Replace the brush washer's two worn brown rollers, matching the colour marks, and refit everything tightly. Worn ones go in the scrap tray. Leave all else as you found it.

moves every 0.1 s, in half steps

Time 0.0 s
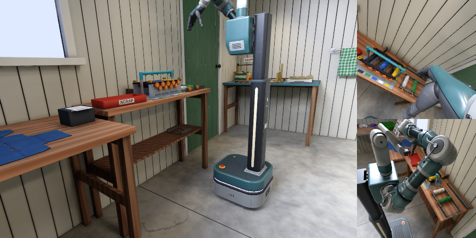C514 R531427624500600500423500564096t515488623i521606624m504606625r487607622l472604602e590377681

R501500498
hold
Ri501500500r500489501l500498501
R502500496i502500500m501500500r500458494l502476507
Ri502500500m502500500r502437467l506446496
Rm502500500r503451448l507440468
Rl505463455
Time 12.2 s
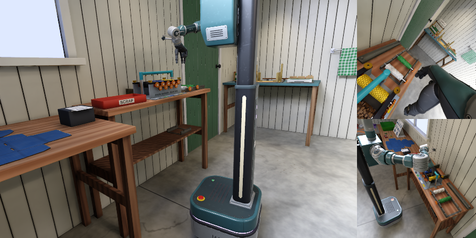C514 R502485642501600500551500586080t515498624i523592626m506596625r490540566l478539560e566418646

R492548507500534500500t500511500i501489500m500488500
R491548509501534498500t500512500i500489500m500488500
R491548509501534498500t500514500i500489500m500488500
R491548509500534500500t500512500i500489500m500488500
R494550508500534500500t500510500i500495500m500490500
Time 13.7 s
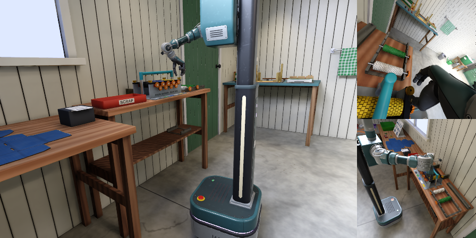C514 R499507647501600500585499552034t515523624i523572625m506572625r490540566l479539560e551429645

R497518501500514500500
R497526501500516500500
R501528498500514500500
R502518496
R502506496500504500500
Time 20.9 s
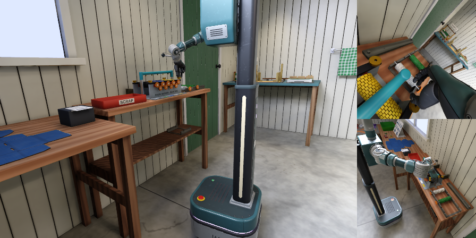C514 R498512657502600499537500593029t514528624i523572626m506572625r490540566l478539560e564433647

R505498446t502495501
R533498461t499493501
R550498485t496494501
R548498515t495498500
R529500539t495503499
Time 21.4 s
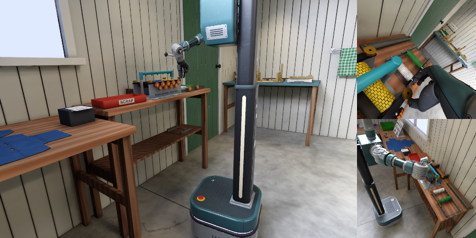C514 R505512651501600500537500593041t514516625i523572626m506572625r490540566l478539560e568433647

R499500547t498506499e507494499
R468498537t501506499e476492499
R453496510t504505500
R453498478
R475500456t505498501
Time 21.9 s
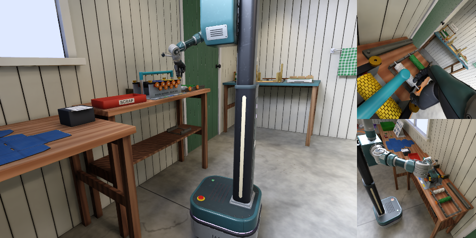C514 R498512655501600500537500593029t516528623i523572626m506572625r490540566l478539560e564432647

R504498448t502494501
R533496461t500493501
R550498485t496494501
R548498515t495498500
R529500539t495503500
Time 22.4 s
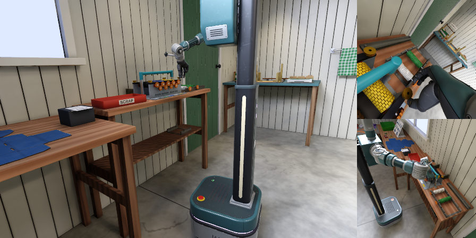C514 R505512651501600500537500593041t514516625i523572626m506572625r490540566l478539560e568433647

R499500547t498506500
R469500536t501506500
R453498508
R454498477t503500500
R475498456e466494496
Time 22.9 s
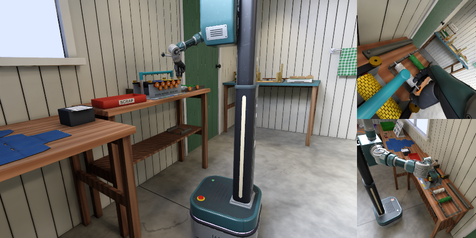C514 R497512655501600499537500593031t516526624i523572626m506572625r490540566l478539560e564433647

R506498447t500495500
R521496459t499496500
R518498478t497497500
Rt497500500
hold
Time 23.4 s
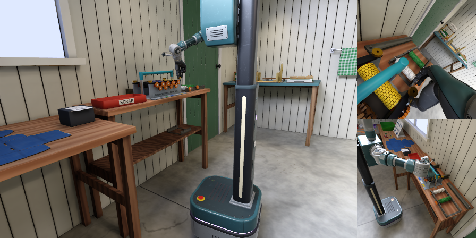C514 R500512649501600500537500593038t515519625i523572626m506572625r490540566l478539560e563432647

hold
Rt499502500
Rt500503500
R501498494502502505500
R502498492504502511500t500503499
R501498489507500517500t500503499
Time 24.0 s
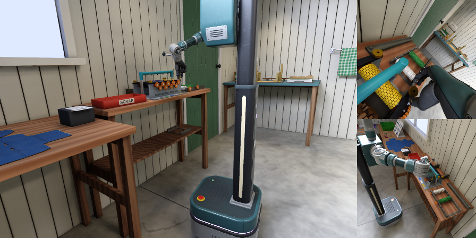C514 R500512648498600501538500593036t514521625i523572626m506572625r490540566l478539560e564432647

R500498487508500520500
R500500487507500517500t501501500
R500500491505500512500t501499500
R500500496504500506500
hold
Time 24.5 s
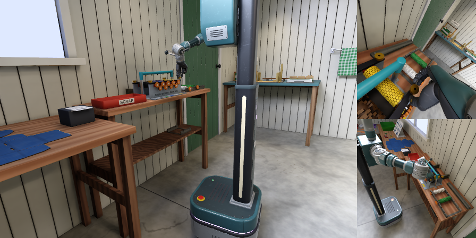C514 R499512647486599506537499593035t515522624i523572626m506572625r490540566l478539560e567433647

hold
Rt500502500i500496499m500498500
Rt500504500i500494499m500496500
Ri500495500m500496500
Rt500503500i500497500m500496500
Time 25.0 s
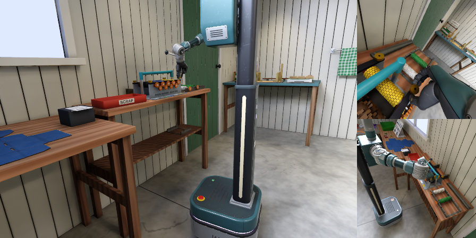C514 R499512647486599506537499593027t515525624i523566625m506568625r490540566l478539560e567433647

Rt500503500m500496500
R500498496
Rt500507499i500496499m500497499l500500499
Rt502523493i499488497m500490496r500500497l501501498
Rt502525491i498487496m500488495l501501497
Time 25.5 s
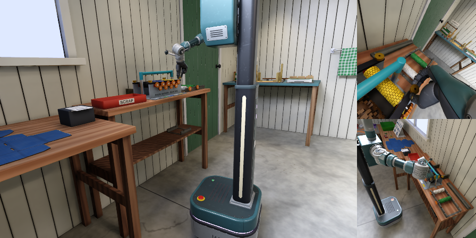C514 R499512647486599506537499593020t515530624i524564625m506565625r490540565l479539558e567433647

Rt502521493i498489497m500490496r500500497
Rt502519494i498488497m499489496r500500497l501500497
Rt502516495i499489497m499490497r500500497
Rt501512497i499492498m500493498r500500497l500500498
R501498498500498500500t501507499i499495499m501496499r500500497l500500498
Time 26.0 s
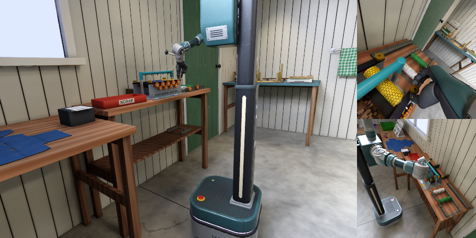C514 R499512647486599506537499593020t515529624i524564625m506564625r490540560l479540555e567433647

R501494498500492500500t501505499i499496499m501497499l500500498
R502488496500484500500t501504499i499497499m500498499r500501498l500501498
R503482495502480501500t501503499i499498499m500499499r499502500l500501499
R509482491502480501500l500501501
R531486478500482500500r500501501
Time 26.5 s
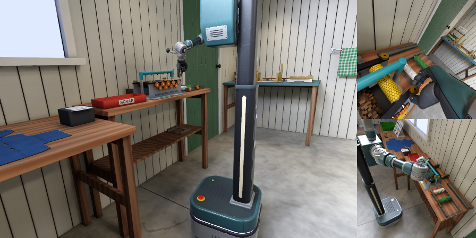C514 R500509646485599505524499597022t515527624i524564625m506565625r490541559l478541553e572432647

R553496466500482500500t500506499i500497500m500498500r500500501
R556532465500482500500t501510498i499495499m500496499
R541572472500486500500t501513497i499493498m500494498r500501498l500500499
R516602486498492499500t501510497i499494498m500495498l500501498e481526502
R499608497t501507498i499495499m500497499r500501498e456526502
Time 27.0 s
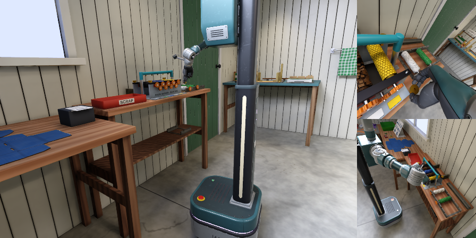C514 R510524640485599502512500599021t515528624i524564625m506564625r490542558l478542552e579437647

R492590503t501505499i500497499m500498499
R495564502t501504499l501499500
R497530501t500504499r500500501l501499501
R499508497t500505499
Rt500508498i499496499
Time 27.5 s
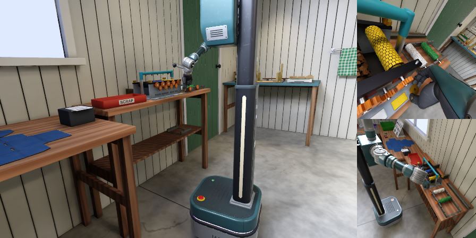C514 R508536641485599502512499599022t515527624i524564625m506564625r490542558l479541553e572441647

Rt501510498i499495499m500497499r500500499l500500499
Rm500496499l500501499
Rt501510498i499494499r499501498l500501499
R500498500t501508498i499495499
Rt501506499m500497499
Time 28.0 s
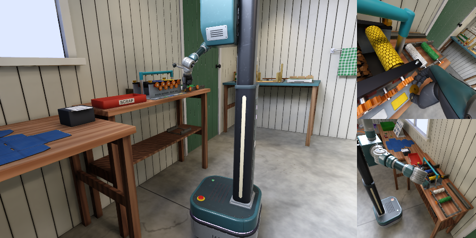C514 R508536641485599502512500599021t515528624i524564626m507564625r490543556l478542552e572441647

Rt501504499i499496499m500498499r500500501
R499498497t501503499i499497499r500499502l501499501
Rm500499500r500499503l501499502
Rt501503499i500498499r500499503l501499503
R501502498t500505499l500499503
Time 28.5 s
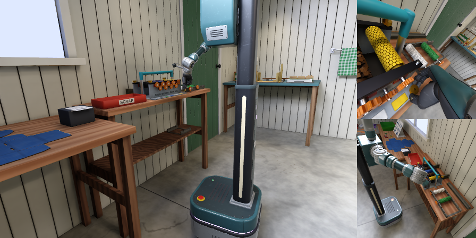C514 R508536641485599502512500599022t516527624i524564625m507564625r490542560l479541554e571441647

R503508499l500499501
R503514499497500501500t501507499i499496499m500497499
R502514501r500500498l500501498
R500510500r500501498
R501504498t500505499
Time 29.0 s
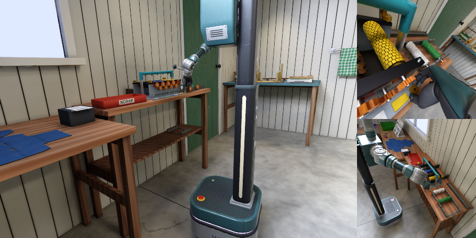C514 R508539642484599501512501599021t516528624i524564625m507564625r490542559l478541553e571443647

Rt500504499i500497499m500499499l501500500
Rr500499501
Rl501499501
hold
Rt501504499i499498500
